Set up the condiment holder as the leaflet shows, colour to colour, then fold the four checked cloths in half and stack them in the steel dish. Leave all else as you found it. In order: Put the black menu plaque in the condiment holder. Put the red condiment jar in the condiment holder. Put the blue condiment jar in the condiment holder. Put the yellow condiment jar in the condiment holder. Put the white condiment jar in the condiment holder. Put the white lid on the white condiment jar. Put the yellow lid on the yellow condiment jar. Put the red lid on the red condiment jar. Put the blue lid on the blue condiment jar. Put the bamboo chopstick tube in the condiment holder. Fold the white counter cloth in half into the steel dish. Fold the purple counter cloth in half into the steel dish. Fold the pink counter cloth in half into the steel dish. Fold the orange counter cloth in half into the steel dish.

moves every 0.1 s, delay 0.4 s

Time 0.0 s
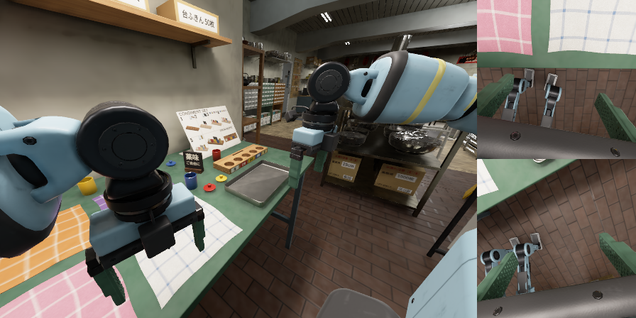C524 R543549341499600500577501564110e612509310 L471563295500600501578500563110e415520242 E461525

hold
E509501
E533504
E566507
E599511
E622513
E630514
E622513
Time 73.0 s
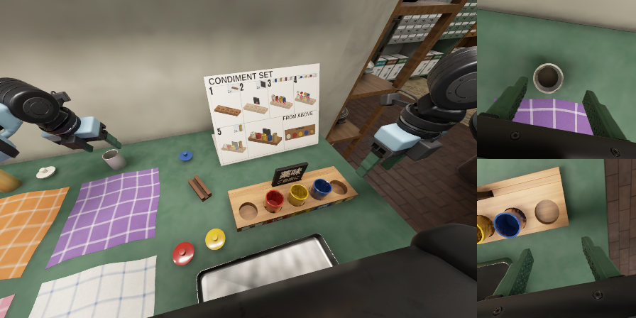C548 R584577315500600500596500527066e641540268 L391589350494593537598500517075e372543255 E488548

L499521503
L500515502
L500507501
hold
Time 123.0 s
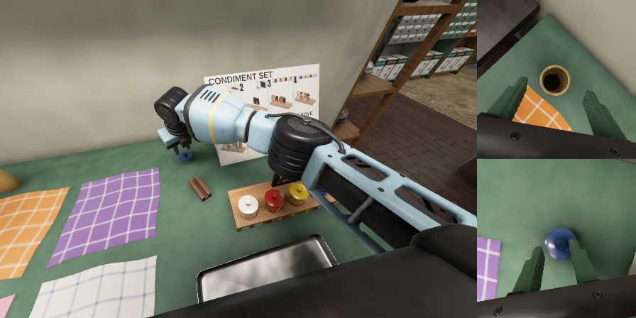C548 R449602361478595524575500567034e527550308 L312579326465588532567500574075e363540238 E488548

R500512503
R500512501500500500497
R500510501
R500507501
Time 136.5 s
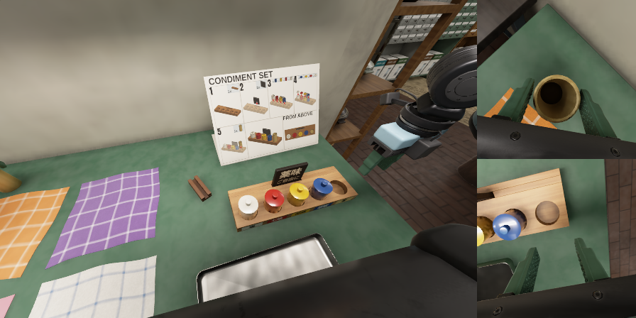C548 R583576316500600500596500527048e640539268 L308595329465588532567500574059e366546245 E488548

L500500500500500500496
hold
L500500500500500500496
hold
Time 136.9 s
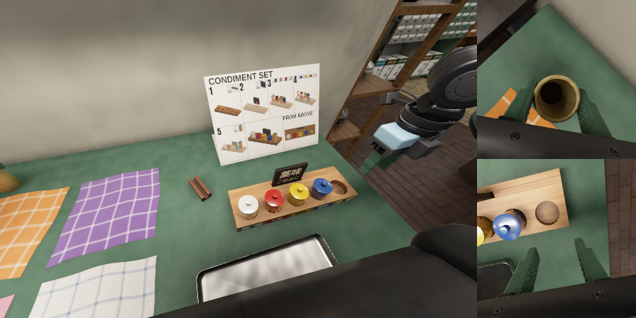C548 R583576316500600500596500527048e640539268 L308595329465588532567500574051e366546245 E488548

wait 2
L500490499
L501479498
R500500500 L504468496
L509465494500501500500
L519468491500506500500e490487477
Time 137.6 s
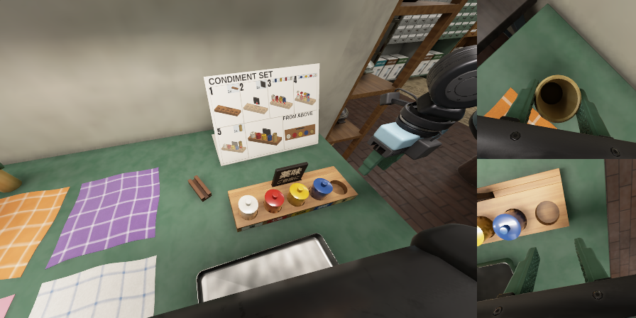C548 R583576316500600500596500527048e641539268 L308595329465588532567500574049e366546245 E488548

L530476486500511500500
L537482482500513499500
L541485481499514499500
L542486482499515499500
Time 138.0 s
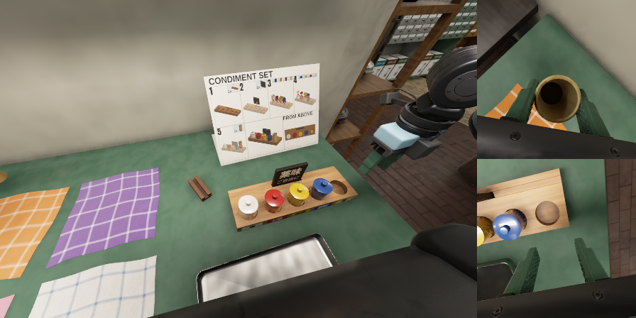C548 R583576316500600500596500527048e640539268 L311581327465588532568500573049e364542242 E488548

L542487482500515499500
L543487482500514499500
L541487482500513500500
L534489485500511500500
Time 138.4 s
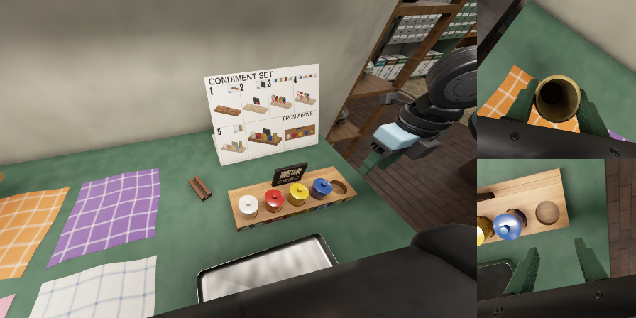C548 R583577316500600500596500527048e641540268 L325574321471588537580500561049e359540227 E488548

L524492489499509499500
L513496495
hold
hold
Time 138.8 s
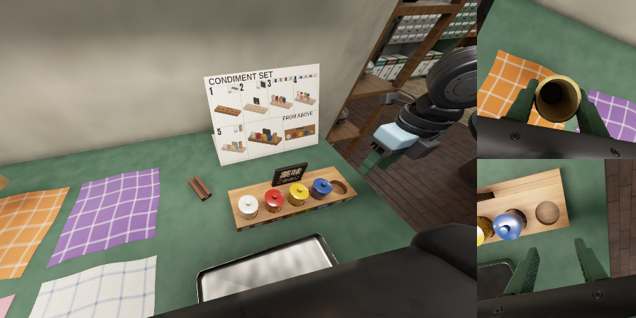C548 R583577316500600500596500527048e640540268 L342568313479588543590500543049e358539215 E488548

hold
hold
B500497500
B500491500
B500484500
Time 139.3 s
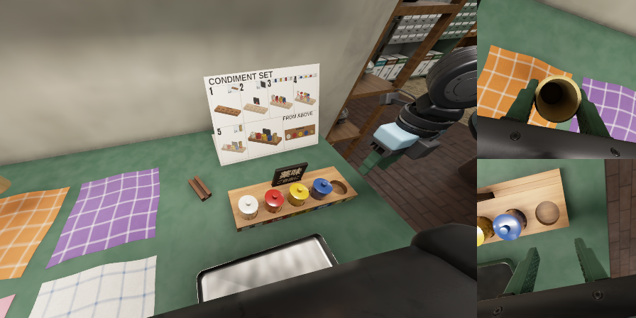C548 R583577316500600500596500527048e640539268 L349566310483589543593500536049e357539212 E488548

B500478500
B500473500
B500469500
B500466500
B500465500
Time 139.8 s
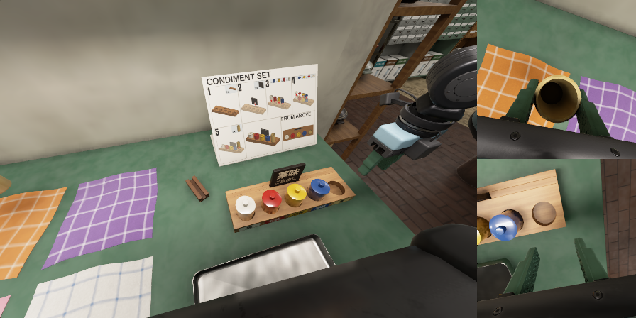C548 R584576316500600500596500527048e641540268 L349566310484589543593500536049e358539212 E488548

B500466500
B500468500
B500470500
B500474500
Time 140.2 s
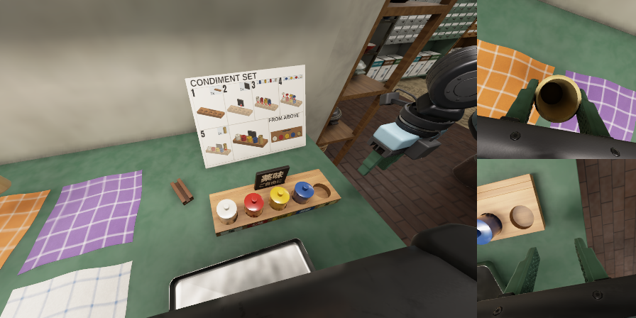C548 R583577316500600500596500527048e643540269 L349566310483589543593500536049e360539212 E488548

B500479500
B500485500
B500491500
hold
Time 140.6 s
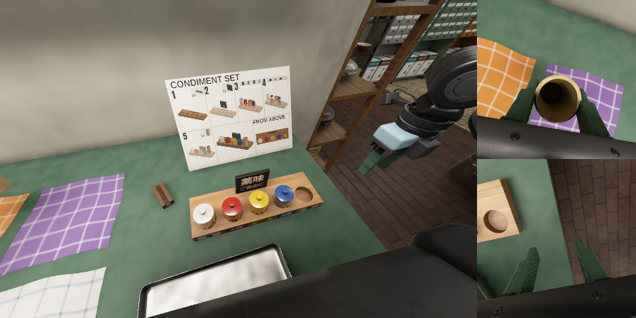C548 R583577316500600500596500527048e640540268 L349566310483589543593500536049e357539212 E488548

hold
hold
hold
hold
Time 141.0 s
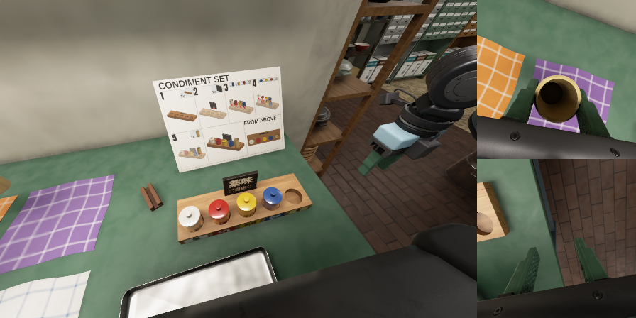C548 R583577316500600500596500527048e640540268 L349566310483589543593500536049e357539212 E488548

L511500499500502500500
L522500498500505500500
L535500497500508500500
L545500497500511500500
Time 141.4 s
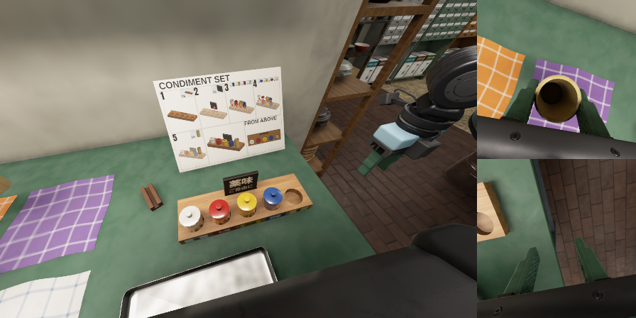C548 R583577316500600500596500527048e641540268 L349566310483589543593500536049e358539212 E488548

L550499497500512500500
L550499497500512499500
L549500496500512499500
L549500496500512500500
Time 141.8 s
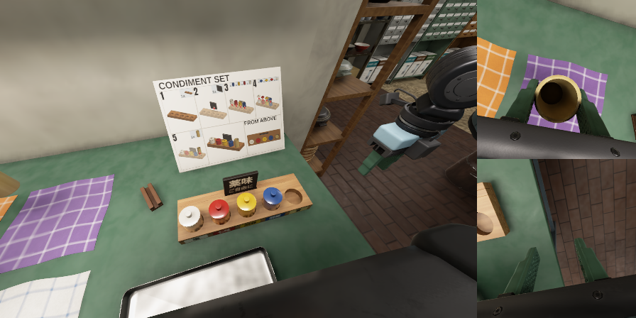C548 R583577316500600500596500527048e641540268 L357566310486588545596500530049e357539211 E488548

L550500496500512500500
L549500496499511499500e500496514
L549500496499511499500
L549499496500512500500
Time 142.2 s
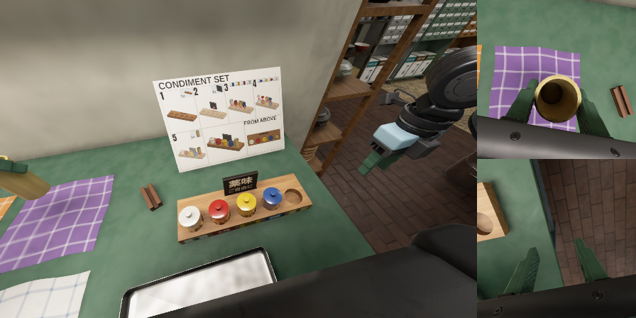C548 R583577316500600500596500527048e640540268 L379566308494588547599500512049e357539212 E488548

L549500496500512500500
L549500496500512500500
L549500496500512499500
L549500496500512499500
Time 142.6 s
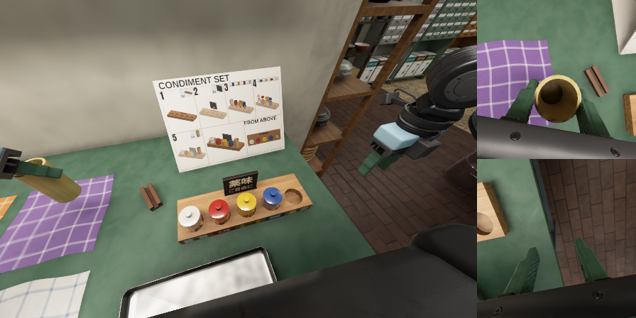C548 R583577316500600500596500527048e640539268 L400566306502589546600500495049e358538219 E488548

L549500496500511500500e510496533
L549500496500511500500e512494534
L549499496500512500500e515496536
L549499496500512499500e519496537
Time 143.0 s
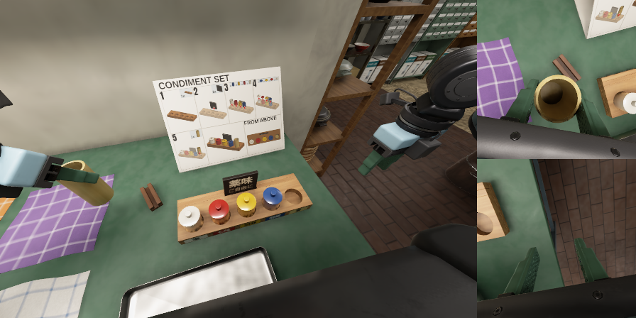C548 R583576316500600500596500527048e640539268 L419566305509589546598501480049e360538230 E488548

L549500496500511499500e523495538
L549500496500511500500
L549500496501512500500
L548500497500511500500
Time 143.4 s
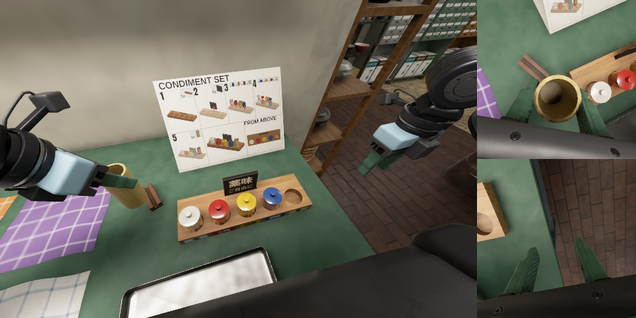C548 R583577316500600500596500527048e640540268 L440566303517589543593500463049e366536245 E488548

L548500501500509499500
L548499506500506499500e537493533
L547499509500504500500
L546499510500503500500
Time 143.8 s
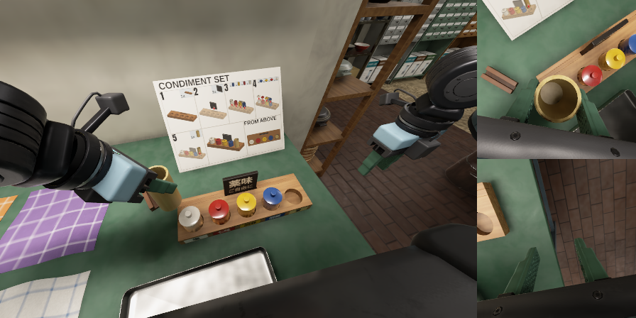C548 R583577316500600500596500527048e640540268 L464566301525588540584500446049e377535262 E488548

L547500511501503500500
L547500511501503500500
L547500511500503499500
L546499511500503499500e541494514
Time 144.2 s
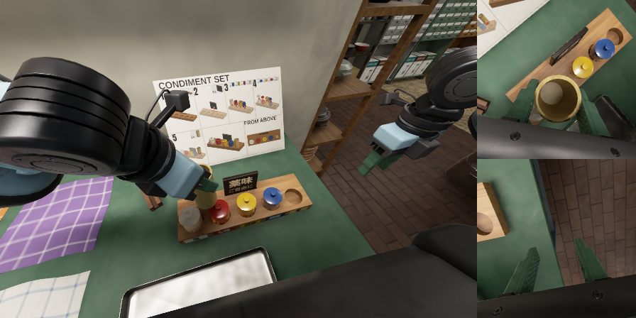C548 R583577316500600500596500527048e640539268 L485566303529589536578500438049e393532276 E488548

L546500511500504500500
L547499511501504500500
L547501511501503499500
L546500511501503499500
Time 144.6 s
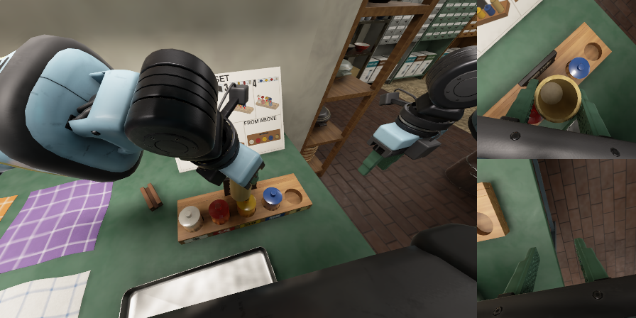C548 R583577316500600500596500527048e640540268 L505566307530589535575500434049e412531286 E488548

L544502510500503500500
L539505509500503500500
L526510507e525504500
L513515504e510506500
